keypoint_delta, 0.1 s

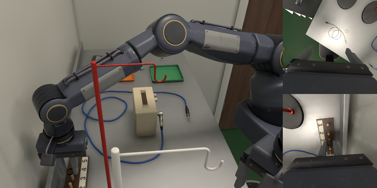R -192 564 424, 0 100 0, -100 0 -9, 20. L 219 414 233, 0 100 0, -59 0 81, 110. Base. Camera 623, 0 60 80, 100 0 0

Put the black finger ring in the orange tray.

R499484500495500499507500500 L500500500500500500500500500 B500500500
